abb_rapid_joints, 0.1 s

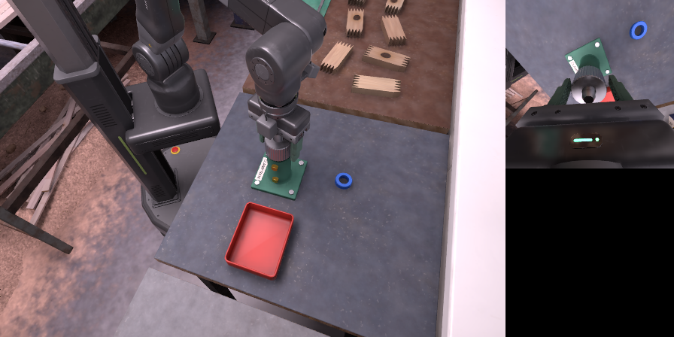R joints 55 27 80 0 73 89, 285 -433 128, 0 0 -100, 59 -81 0, 71. Torso joints 369. Camera 182 -814 674, 5 53 -85, 97 -24 -9
MoveAbsJ [54.9,27.2,79.6,0.0,73.3,88.9], vmax, fine, tool0;
g_MoveTo 71.4;
Set_torso [368.8];

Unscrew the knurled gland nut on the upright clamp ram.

MoveAbsJ [54.9,27.0,80.0,0.1,72.6,113.9], vmax, fine, tool0;
g_MoveTo 46.4;
